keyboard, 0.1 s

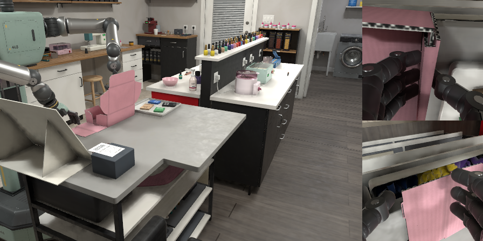R -544 569 1364, 27 88 38, 40 -47 79, 65, tips 0 -42 145, 23 41 146, 0 41 147, -23 41 147. L -332 547 1640, 16 98 -10, 49 0 87, 4, tips 0 12 144, 23 -9 146, 0 -9 146, -23 -9 146. Base. Camera 588, 0 36 93, 100 -1 0

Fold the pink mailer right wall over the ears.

R> d3 f1 w6 L> x4
